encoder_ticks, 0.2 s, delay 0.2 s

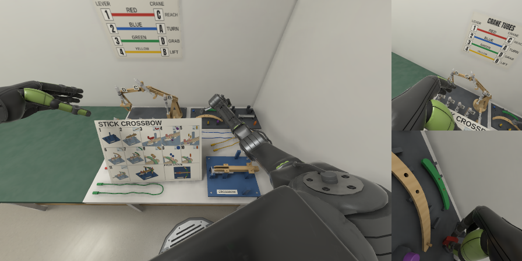R joints 44 25 -20 55 -13 -72 19, 605 -486 50, -24 -52 -82, 91 -41 0, 0, tips 15 36 124, 17 55 126, 6 44 65, -10 40 58, -21 40 52. L joints 55 41 -19 124 61 -87 86, 489 132 408, 19 -76 -62, -97 -25 1, 96, tips 15 12 123, 21 -106 124, 4 -106 125, -13 -107 122, -28 -104 102. Torso joints 457. Base. Head -24 49. Camera 96 -32 623, 60 -27 -75, -41 -91 0
2547,2330,1817,2669,1897,1226,2265,0,15,36,124,17,55,126,6,44,65,-10,40,58,-21,40,52,2674,2513,1829,3455,2737,1061,3022,96,15,12,123,21,-106,124,4,-106,125,-13,-107,122,-28,-104,102,457,0,0,2048,1774,2602

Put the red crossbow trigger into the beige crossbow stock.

2550,2336,1824,2740,1905,1159,2238,0,16,45,121,18,45,122,6,45,63,-10,41,57,-21,40,52,2674,2513,1829,3455,2737,1061,3022,96,15,12,123,21,-106,124,4,-106,125,-13,-107,122,-28,-104,102,457,0,0,2048,1774,2602
